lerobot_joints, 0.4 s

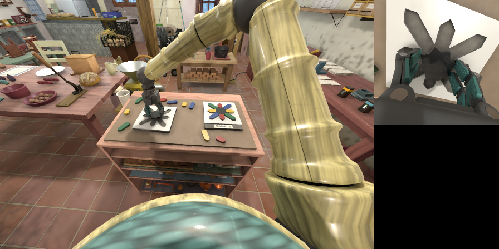R joints 128 5 44 93 135 55 73, 739 91 61, -1 0 -100, -28 -96 1, 71. Torso joints 542. Head -9 45. Camera 131 -12 553, 70 -11 -71, -15 -99 0
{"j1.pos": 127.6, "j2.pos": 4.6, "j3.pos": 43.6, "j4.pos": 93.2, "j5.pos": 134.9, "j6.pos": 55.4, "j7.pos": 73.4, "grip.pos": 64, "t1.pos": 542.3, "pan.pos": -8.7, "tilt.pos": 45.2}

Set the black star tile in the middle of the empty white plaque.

{"j1.pos": 127.0, "j2.pos": 4.5, "j3.pos": 43.3, "j4.pos": 93.3, "j5.pos": 134.4, "j6.pos": 54.6, "j7.pos": 73.7, "grip.pos": 55, "t1.pos": 542.3, "pan.pos": -8.7, "tilt.pos": 45.2}
